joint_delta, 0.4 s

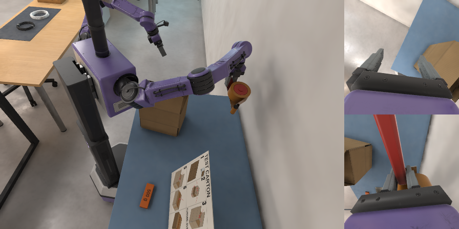R joints 126 43 49 70 86 104 -78, 594 -356 332, 0 0 -100, 88 -47 0, 26. L joints 136 45 64 125 80 75 30, 454 94 351, 38 -18 -91, -41 -91 0, 94. Torso joints 795. Base. Camera -214 -830 1054, 43 49 -76, 80 -60 6

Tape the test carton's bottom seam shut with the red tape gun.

R505501498505496503502474 L502501500503499500502500 B499500497
